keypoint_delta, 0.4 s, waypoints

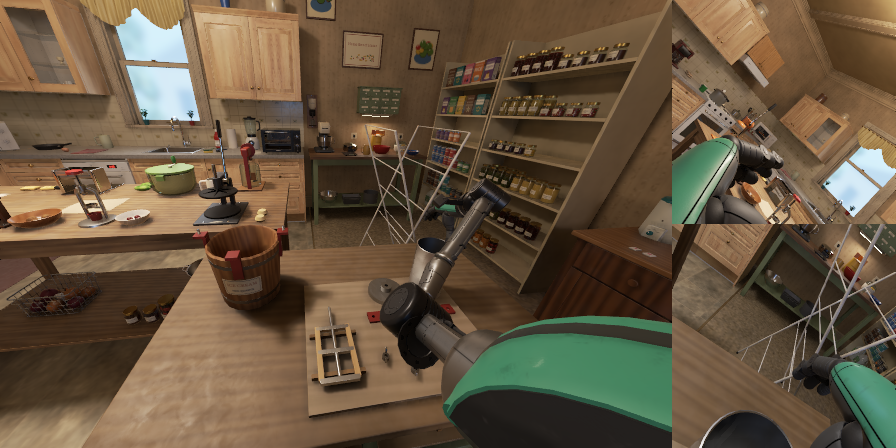R 325 333 618, -2 98 18, -8 -18 98, 96, tips 15 -26 115, 21 120 115, 4 120 117, -13 121 113, -28 117 92. L -524 129 156, -5 -8 100, 96 25 7, 96, tips 15 12 123, 21 -106 124, 4 -106 125, -13 -107 122, -28 -104 102. Base. Head -36 23. Camera 1372, 1 45 89, 100 -3 0

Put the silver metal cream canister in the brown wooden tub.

R503556493t500500500i500500500m500500500r500500500l500500500 L500500500 B500500500
